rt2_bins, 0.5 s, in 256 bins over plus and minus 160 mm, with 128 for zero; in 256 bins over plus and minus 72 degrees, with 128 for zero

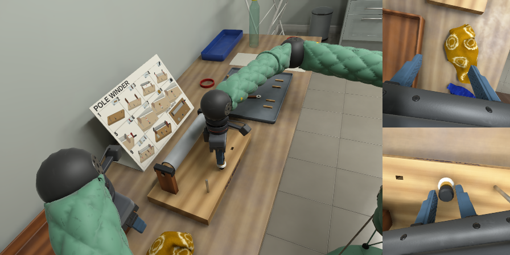R 600 246 91, 0 0 -100, -57 82 0, 33. L 546 622 258, 18 -22 -96, -96 -26 -12, 82. Base. Camera 182 702 732, 59 -50 -63, -72 -68 -13

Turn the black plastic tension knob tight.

0 128 128 128 128 128 128 255 128 128 128 128 128 128 65 128 128 128
